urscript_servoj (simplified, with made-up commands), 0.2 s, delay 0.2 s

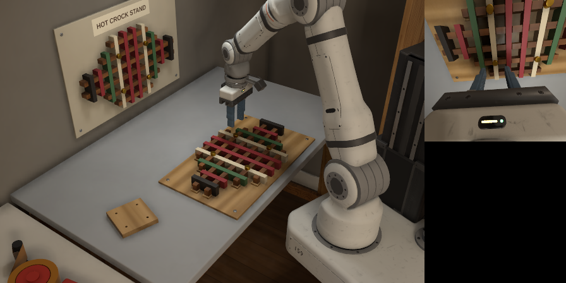R joints 93 22 111 1 47 -23, 39 -479 894, 1 1 -100, 94 33 1, 41. Torso joints 416. Base. Camera 803 534 1671, -46 -69 -56, -83 56 -2
servoj([1.6190, 0.3827, 1.9411, 0.0153, 0.8231, -0.3987])
rq_move(159)
set_torso([0.416])
set_base([0.000, 0.000, 0.0000])

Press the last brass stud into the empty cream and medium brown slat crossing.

servoj([1.6208, 0.2126, 1.9107, 0.0130, 1.0260, -0.3967])
rq_move(112)
set_base([0.000, 0.000, -0.0002])
